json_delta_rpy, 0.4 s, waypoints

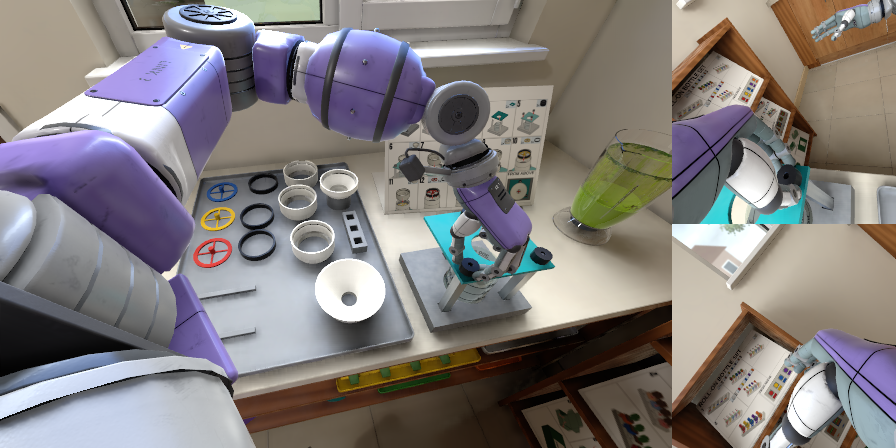R 264 -315 94, 98 21 0, 21 -98 0, 96, tips 15 -12 123, 21 106 124, 4 106 125, -13 107 122. L 457 108 168, 0 0 -100, -12 99 0, 19, tips 16 -29 124, 24 -63 126, 7 -63 125, -10 -43 56. Base. Head 50 46. Camera 148 61 503, 45 53 -72, 76 -65 0

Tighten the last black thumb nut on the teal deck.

{"right": {"position": {"x": 0.1, "y": -0.1, "z": 0.1}, "thumb": {"thumb_x": 0.0, "thumb_y": 0.1, "thumb_z": 0.0}, "index": {"index_x": 0.0, "index_y": -0.1, "index_z": 0.0}, "middle": {"middle_x": 0.0, "middle_y": -0.1, "middle_z": 0.0}, "ring": {"ring_x": 0.0, "ring_y": -0.1, "ring_z": 0.0}}, "left": {"position": {"x": -0.5, "y": -0.2, "z": -0.8}, "rotation": {"roll": 0.0, "pitch": 0.0, "yaw": -49.2}, "grip": 0.05, "thumb": {"thumb_x": -0.8, "thumb_y": -10.8, "thumb_z": -2.2}, "index": {"index_x": -1.0, "index_y": 5.7, "index_z": -1.3}, "middle": {"middle_x": -0.2, "middle_y": 5.1, "middle_z": -1.8}, "ring": {"ring_x": 0.0, "ring_y": 0.0, "ring_z": -0.1}}, "base": {"forward": 0.2, "left": -0.2, "turn_left": 0.0}}
